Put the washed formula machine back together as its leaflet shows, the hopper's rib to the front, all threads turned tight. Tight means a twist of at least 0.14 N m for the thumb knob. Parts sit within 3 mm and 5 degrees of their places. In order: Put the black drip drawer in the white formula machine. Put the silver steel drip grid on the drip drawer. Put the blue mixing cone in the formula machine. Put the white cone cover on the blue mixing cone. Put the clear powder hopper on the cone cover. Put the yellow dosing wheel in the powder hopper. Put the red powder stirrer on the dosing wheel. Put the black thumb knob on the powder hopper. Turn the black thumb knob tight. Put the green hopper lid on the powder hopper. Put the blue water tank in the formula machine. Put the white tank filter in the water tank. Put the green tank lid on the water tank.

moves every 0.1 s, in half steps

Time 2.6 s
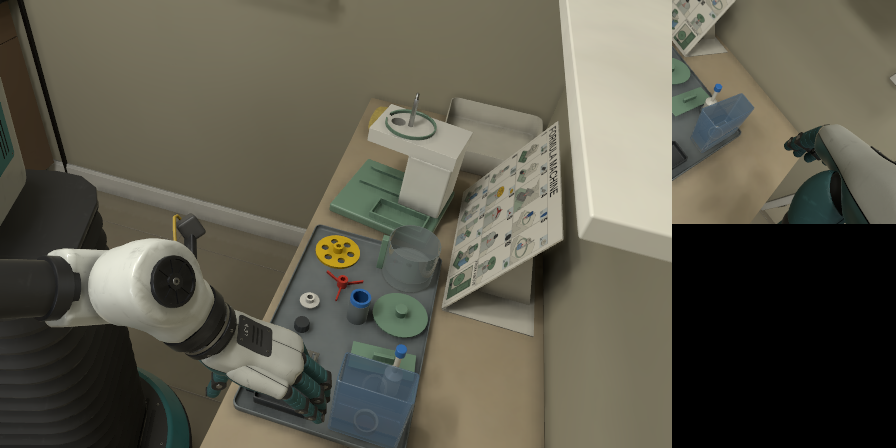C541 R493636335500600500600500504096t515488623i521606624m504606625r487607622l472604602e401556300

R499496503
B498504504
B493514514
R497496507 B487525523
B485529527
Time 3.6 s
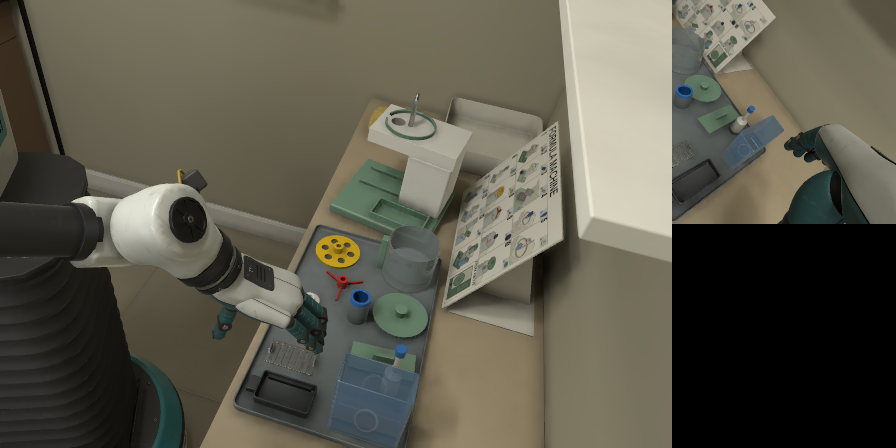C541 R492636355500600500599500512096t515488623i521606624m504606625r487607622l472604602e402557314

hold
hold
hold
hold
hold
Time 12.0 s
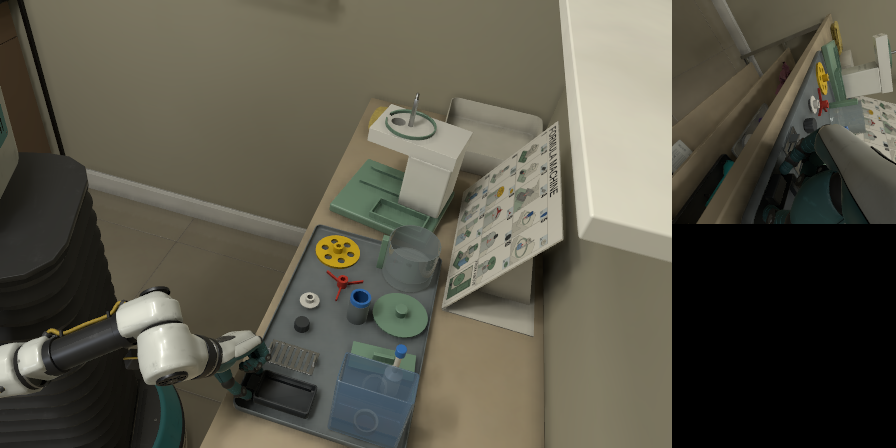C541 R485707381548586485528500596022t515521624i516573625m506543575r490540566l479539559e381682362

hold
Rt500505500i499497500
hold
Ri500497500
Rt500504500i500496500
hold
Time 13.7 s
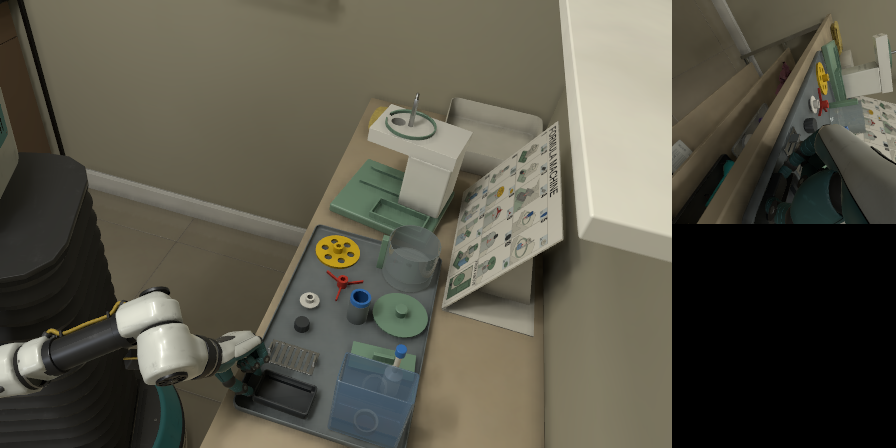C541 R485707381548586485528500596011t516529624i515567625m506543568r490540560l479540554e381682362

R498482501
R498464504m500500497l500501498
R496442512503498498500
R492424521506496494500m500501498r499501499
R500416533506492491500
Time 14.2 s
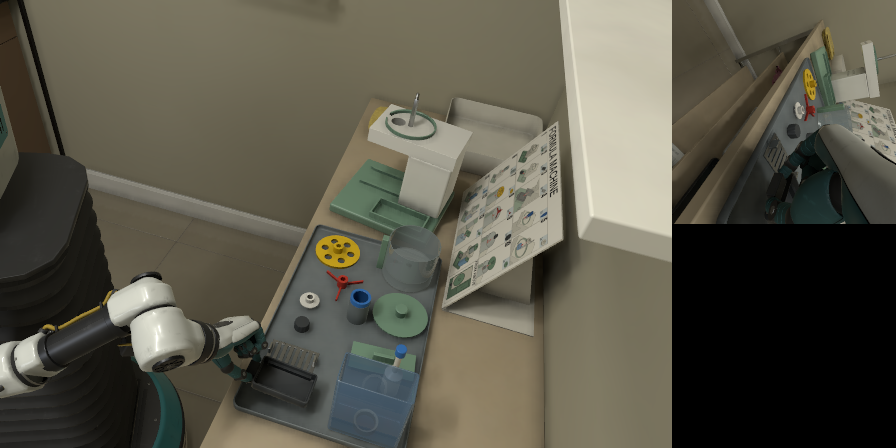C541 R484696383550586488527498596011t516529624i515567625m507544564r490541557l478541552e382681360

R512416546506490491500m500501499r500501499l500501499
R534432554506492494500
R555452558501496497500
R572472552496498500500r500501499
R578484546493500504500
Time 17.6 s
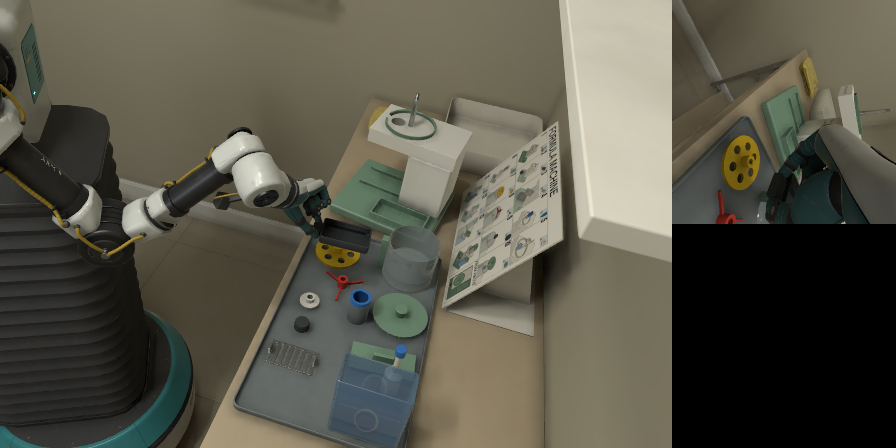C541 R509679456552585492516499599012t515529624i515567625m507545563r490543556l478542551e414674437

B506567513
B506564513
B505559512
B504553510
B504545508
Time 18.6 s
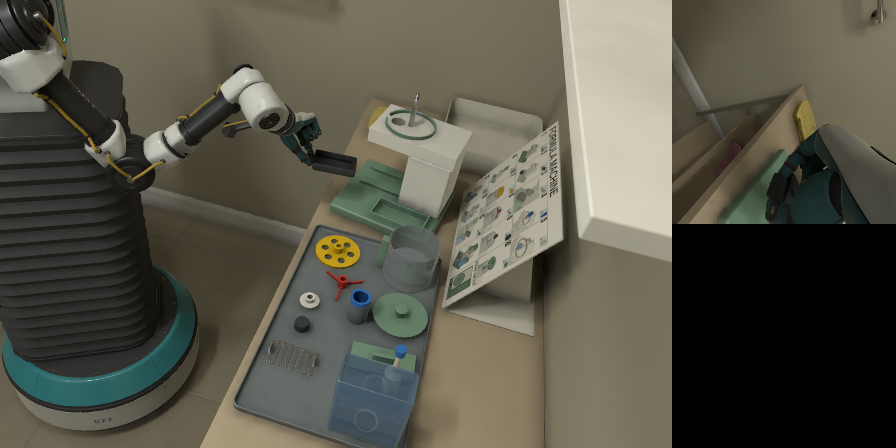C541 R504678511553585495510499599012t515529624i515567625m507545563r490543556l478542551e411674485

hold
hold
hold
R511494514
R530492521
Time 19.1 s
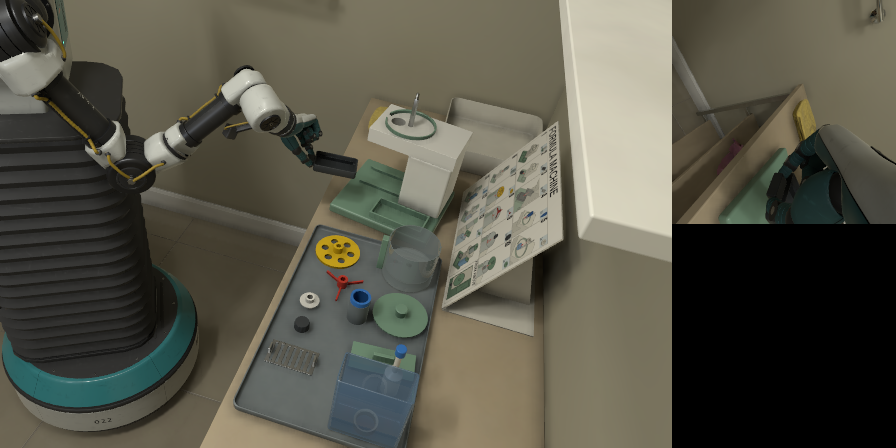C541 R505678511553585496510499599012t515529624i515567625m507545563r490543556l478542551e411674485

R549492538506502501500
R563498555508504502500
R569508570511504503500
R570518579511508503500
R569530584510518501500
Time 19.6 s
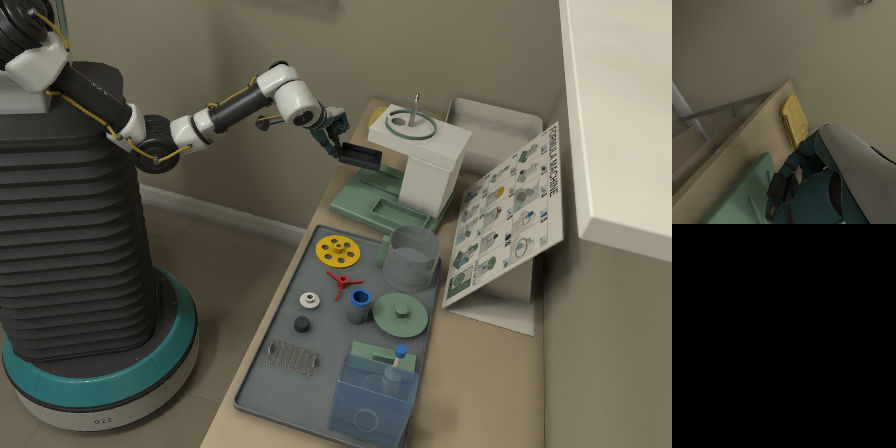C541 R522680525550587500514492599012t515529624i515567625m507545563r490543556l478542551e423664494

R565538585506526499500
R556542578502532496500
R551540570501534494500
R543538561501528494500
R535534549501520494500
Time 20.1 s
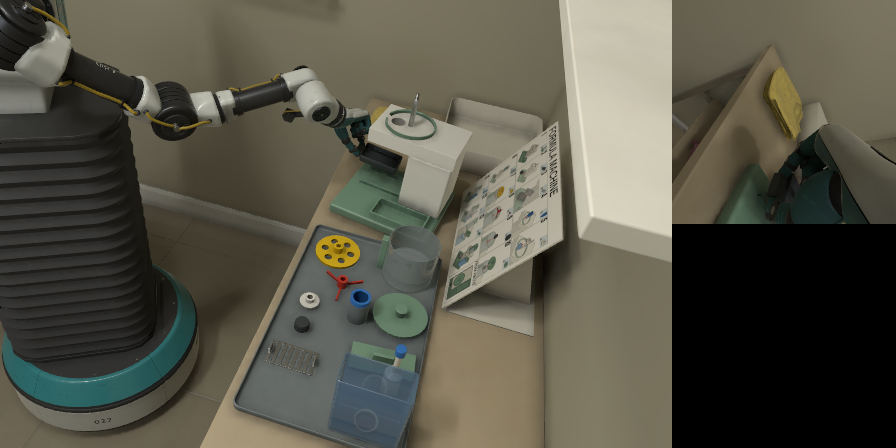C541 R537692544549586490539489592012t515529624i515567625m507545563r490543556l478542551e429652507

R522526524500512496500
R510516496501506497500
R499508468
R493506450
R491504451
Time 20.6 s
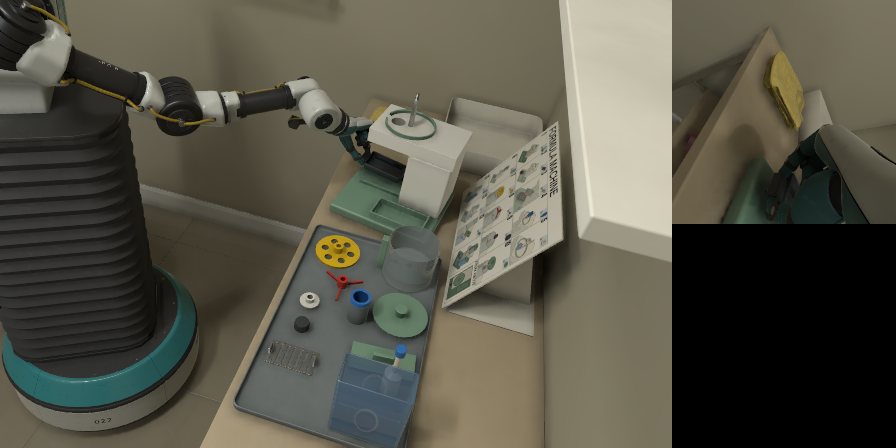C541 R540697541550586487544488589012t515529624i515567625m507545563r490543556l478542551e431651506

R492502465
R496500482
R497496495
hold
hold
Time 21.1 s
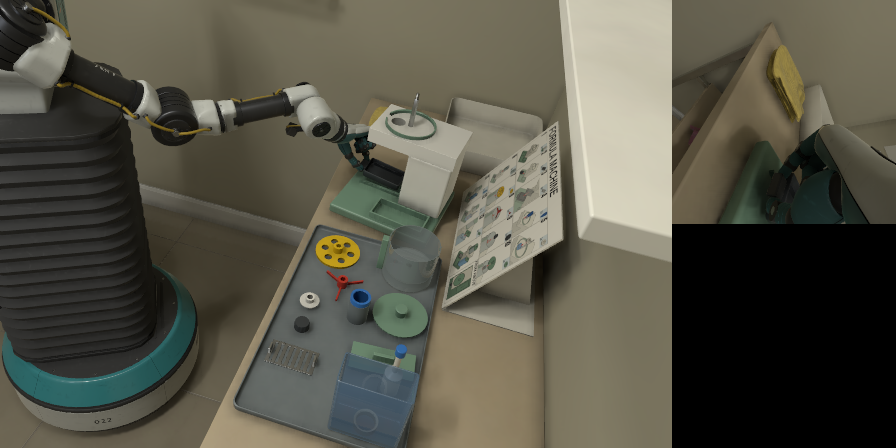C541 R539697536550586487544488589012t515529624i515567625m507545563r490543556l478542551e429654503

hold
R497496502498500497500
R496498500499502494500t502512497
R494498501499502494500
R495496503499502494500
R495496503499500494500
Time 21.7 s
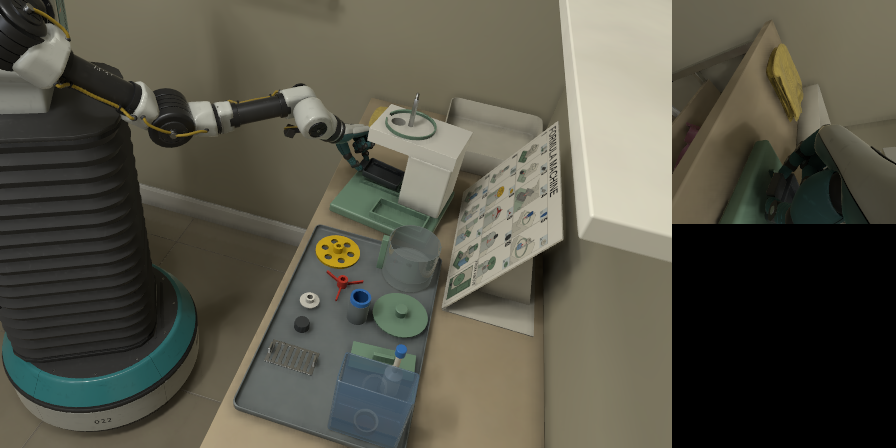C541 R539697536553583486544487589012t516529624i515567625m507545563r490543556l478542551e427656504

R494498501499502494500
R494498501499502494500
R494498501499502494500
R496498500499502494500
R496498500499502494500
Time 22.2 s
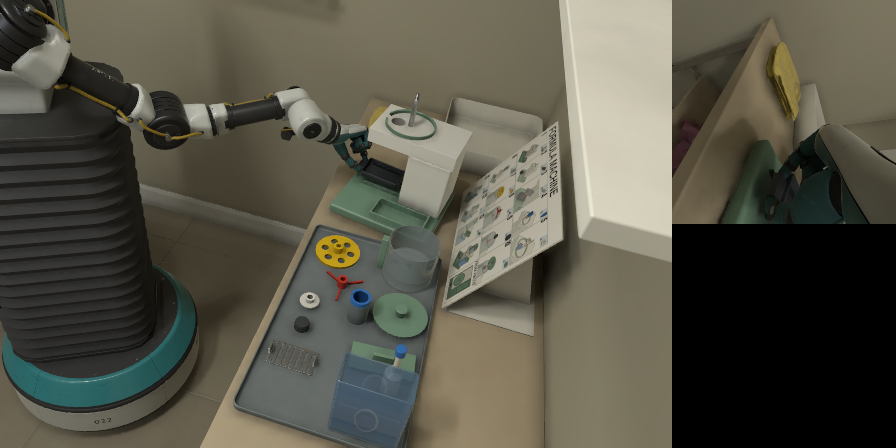C541 R538698536557580484545486588012t516529624i515567625m507545563r490543556l478542551e424658504

R497498502
R497500502
R498500501
R498502501
R498502501
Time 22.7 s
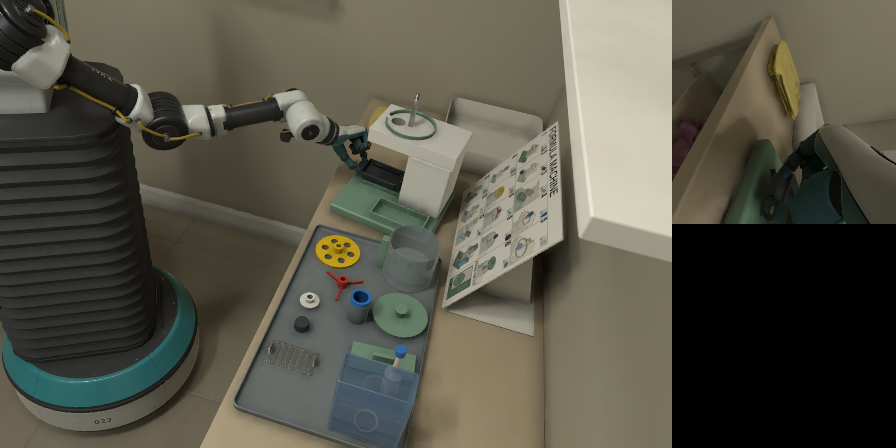C541 R538699536559579483545485588012t516529624i515567625m507545563r490543556l478542551e424659505

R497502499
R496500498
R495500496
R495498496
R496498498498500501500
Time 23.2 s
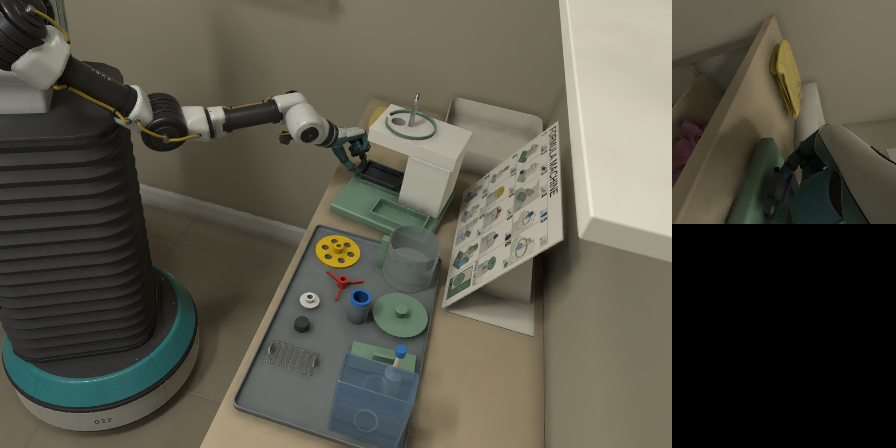C541 R538700535559579483545485588012t516529624i515567625m507545563r490543556l478542551e423659504

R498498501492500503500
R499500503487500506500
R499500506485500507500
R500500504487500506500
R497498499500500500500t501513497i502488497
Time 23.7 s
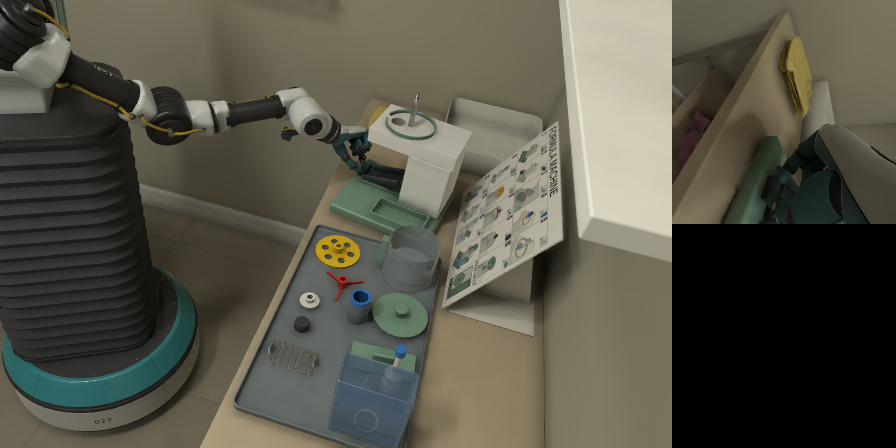C541 R538700536555580476545496589002t516535623i516560624m507544563r490543556l478542551e426656506

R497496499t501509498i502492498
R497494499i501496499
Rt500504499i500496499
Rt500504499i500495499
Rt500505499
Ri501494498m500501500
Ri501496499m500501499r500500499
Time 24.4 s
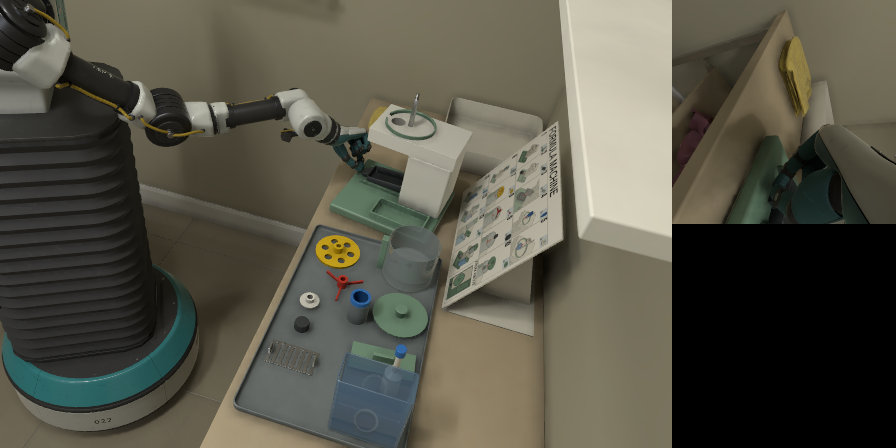C541 R538700535556580478545493589000t516542622i517553623m507545563r490543556l478542551e425657505

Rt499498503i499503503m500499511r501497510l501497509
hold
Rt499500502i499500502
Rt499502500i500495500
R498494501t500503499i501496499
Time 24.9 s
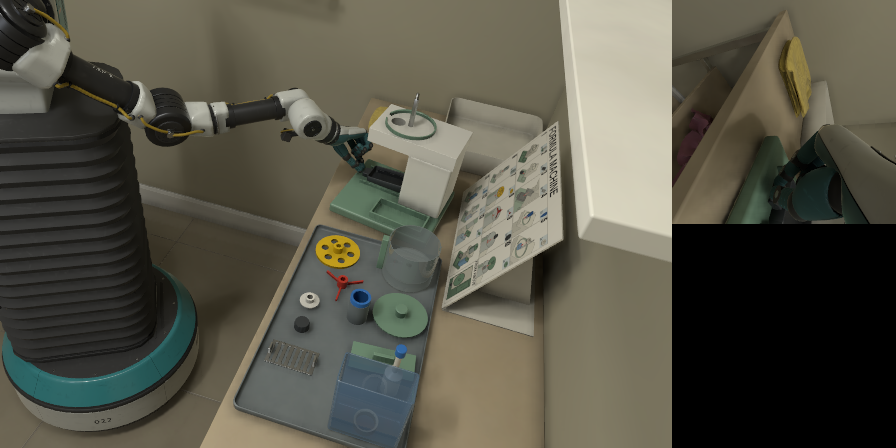C541 R538700535556580478545493589000t516542625i516555626m507544574r491540566l479539560e425657505

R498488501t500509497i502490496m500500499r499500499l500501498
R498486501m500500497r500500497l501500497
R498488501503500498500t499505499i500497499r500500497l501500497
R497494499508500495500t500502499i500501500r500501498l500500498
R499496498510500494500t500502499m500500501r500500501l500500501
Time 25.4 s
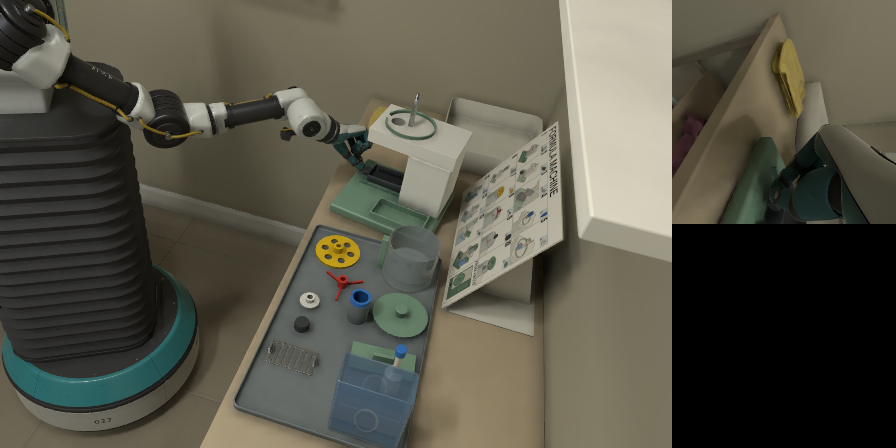C541 R538698535558579481545489589000t516540625i517551625m507544571r490540563l479539556e424658505

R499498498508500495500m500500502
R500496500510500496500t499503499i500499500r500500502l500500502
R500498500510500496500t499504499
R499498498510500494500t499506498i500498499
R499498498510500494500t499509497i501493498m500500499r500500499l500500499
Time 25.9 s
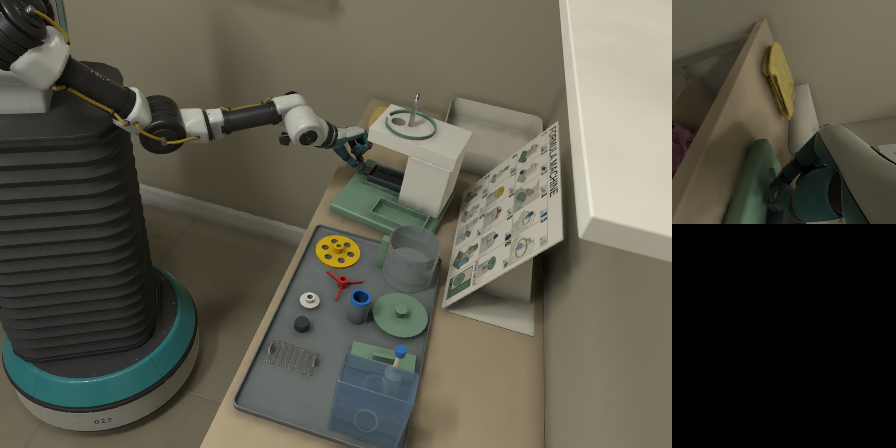C541 R538699535561578488544479587000t516541625i517552626m507544573r490540565l479539559e423660503

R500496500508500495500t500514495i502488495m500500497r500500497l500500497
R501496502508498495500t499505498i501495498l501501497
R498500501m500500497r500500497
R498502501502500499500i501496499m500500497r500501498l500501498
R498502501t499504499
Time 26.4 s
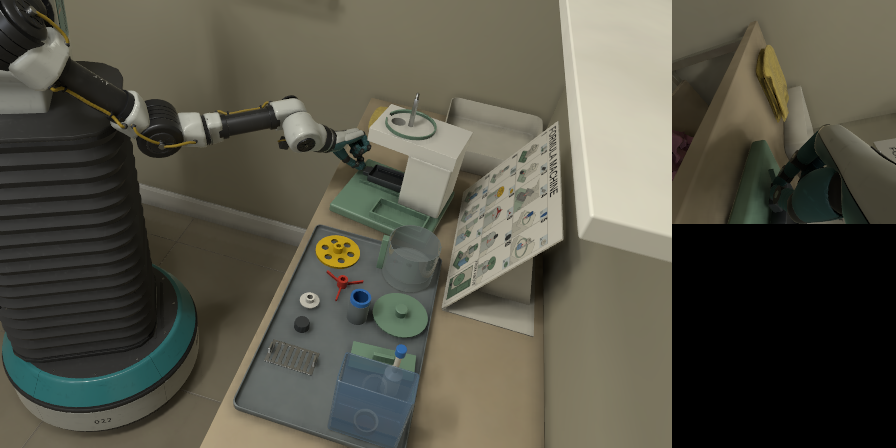C541 R538699535563577492544474586000t516542624i517553626m507544568r490541561l479540555e422662502

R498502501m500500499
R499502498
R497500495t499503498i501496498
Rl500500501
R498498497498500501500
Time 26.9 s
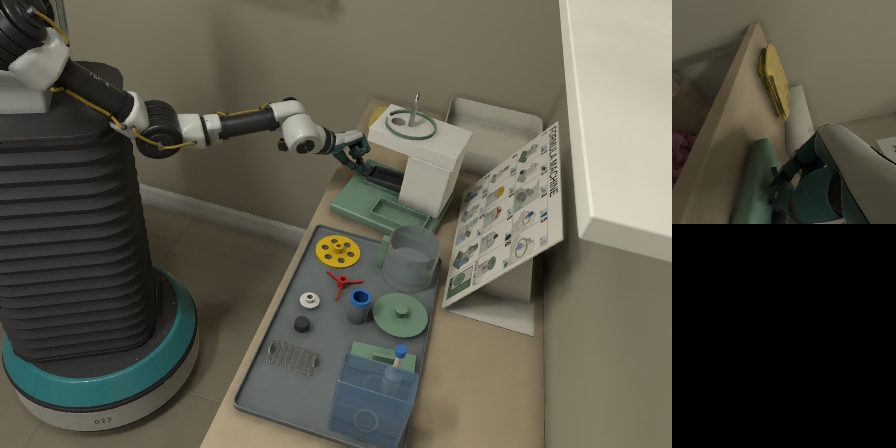C541 R538700535563577492543474586000t516542623i517553626m507544568r490541560l478540555e421662501

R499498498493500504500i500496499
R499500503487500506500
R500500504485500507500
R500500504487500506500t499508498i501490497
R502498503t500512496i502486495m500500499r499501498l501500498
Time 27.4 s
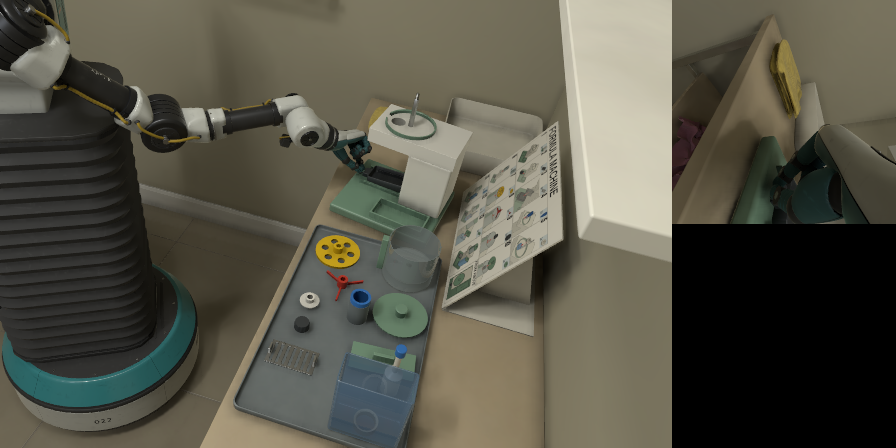C541 R538701535559579484545485588000t516542624i517553626m507544568r490541560l478540555e424659503

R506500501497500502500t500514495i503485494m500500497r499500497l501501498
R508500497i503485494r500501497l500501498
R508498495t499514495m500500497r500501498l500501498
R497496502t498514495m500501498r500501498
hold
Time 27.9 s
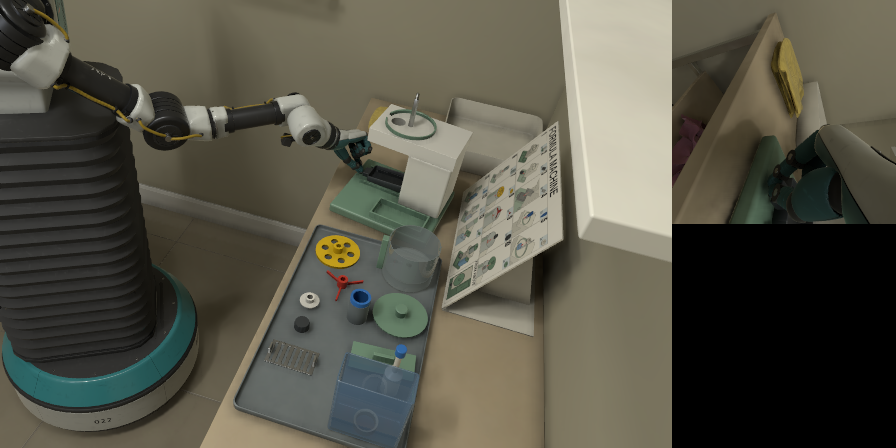C541 R539701535558580484545485588000t518543624i524551626m507544563r490543557l478542552e425658503

Rt498514495m500501499l500500499
R497498499i496486494r500501499
hold
Ri496486494
R498496501497500502500t498511495i497487495r500500501
R497492502490500506500t498502497i497495497m500499504r500498504l500500502
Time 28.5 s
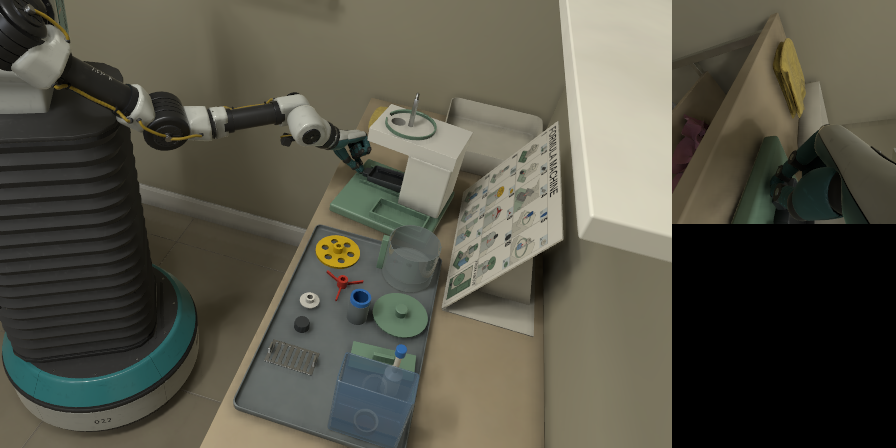C541 R538701535557580482545488588000t516544624i520553626m507545563r490543556l478542551e425658504

R496490505485500510500t498489499i498504499m500500507r500496505l501497505
R494494506484500512500t498483500i497515500m500499510r500498508l501498507
R495496508487500510500i498513501
Rt499484501i497516501m500499505r500500504l500500503
R495496503t500491501r500500502l500500502
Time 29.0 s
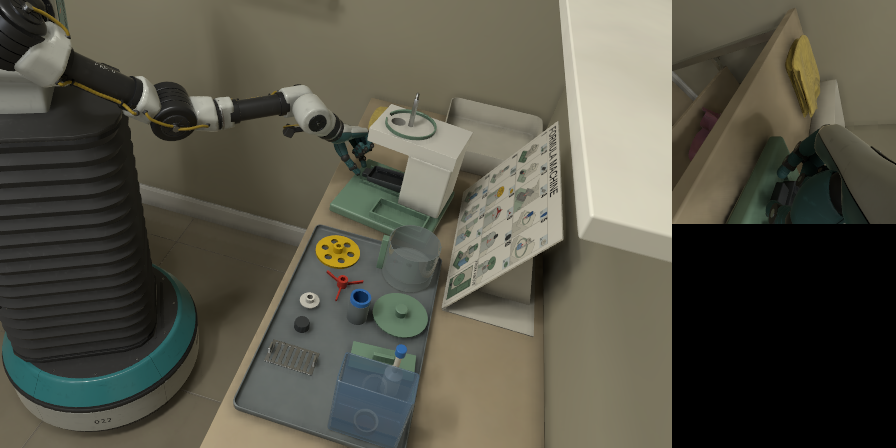C541 R538701536551582474545500589018t514524624i516569626m507543574r490540565l478539558e428654506

Ri499506499
Ri500501499
Rt501501500
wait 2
R508496497t500502500i500498500m500500499
R517498494t500507499i500493499m500500498r500500498l501500499
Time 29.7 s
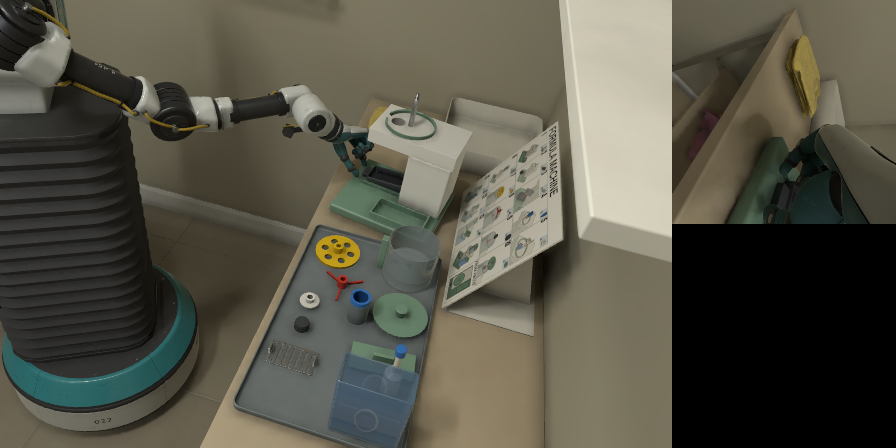C541 R538701536551582474545500589021t515522624i516572625m507543575r490540566l478539560e428653506

R520500490t500502500i500497500m499500500r499500500l501500500
R516500492t500499500i499501500r500500501
Rr500500501l500500501
hold
hold
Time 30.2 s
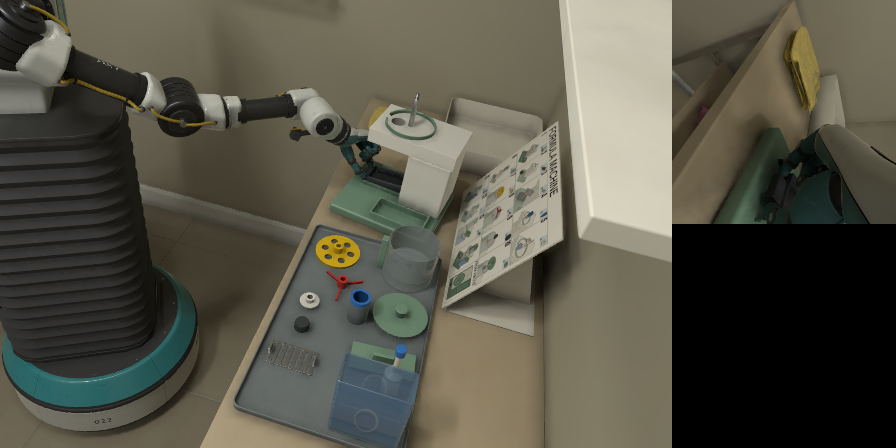C541 R542701534551582474545500589019t515523624i515571625m506543574r490540566l479539560e432650505

Rt500504500i500495500
hold
Rt500504500i500495500
Rt500503500i500494500
Ri500496499l500500499
Rt501508498i501491497m500500498r500500498l500500498
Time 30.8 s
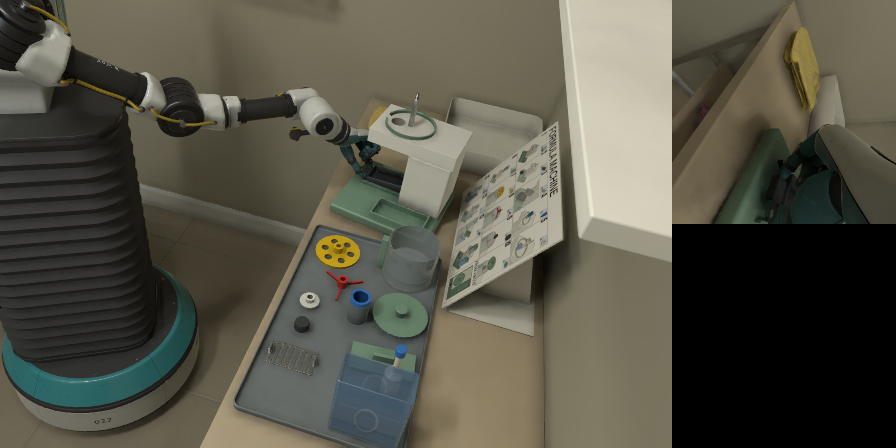C541 R542701534551582474545499589014t515526624i515566626m506543574r490540566l479539560e432650505

Rt501514496i502487495m501500497r500500497l501500497
Ri502487496r500500497
Rt501514496m500500497r500500497l501501497
Rm500500497r500500497
Rm500500497r500500497l500500498
Rt501513497i502486496m500500497r500500497l500500498
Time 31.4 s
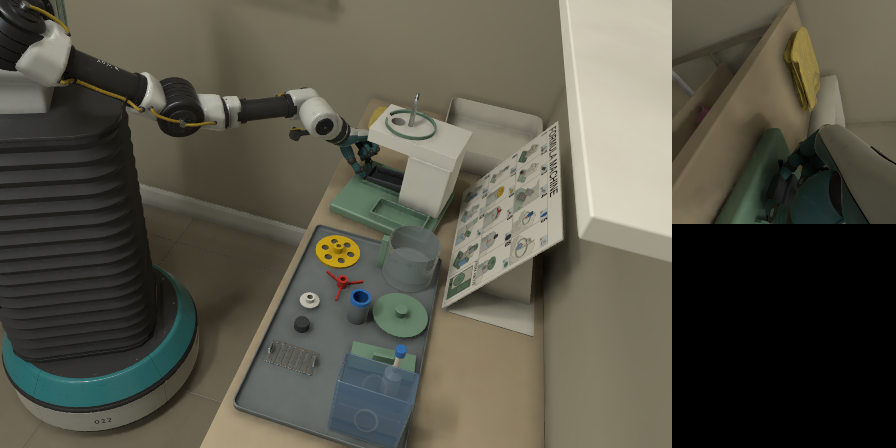C541 R542701534551582474545500589012t515527624i515565625m507543568r490540560l479540554e432650505

hold
Rm500500497r500501497l500501498
R494496501
R489496505m500500497l500501498
R485496507
R487496506m500501498r500501499l500501499
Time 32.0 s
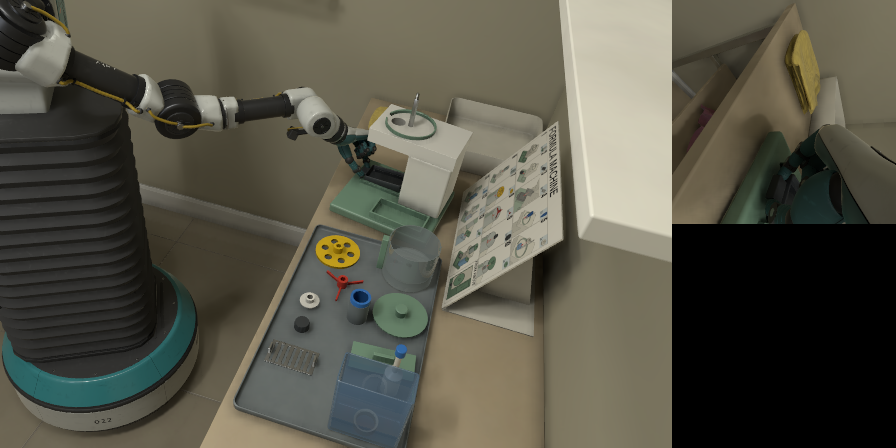C541 R540701535551582474545499589012t515527624i515565625m507543564r490541557l478541551e431651506

R490496506
R492496505501502502500
R493494504503502505500m500501499r499501499
R497494502505500508500
R500494500505500508500
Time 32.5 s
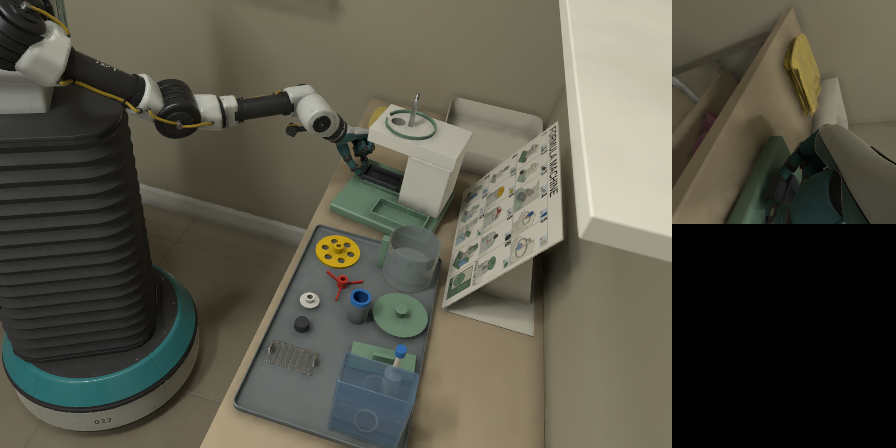C541 R539701536547585476546499589013t515527624i515565625m507545562r490542556l478542551e430651506

R501494497504500507500
R501496497
R503496498
R504496500
R503496498
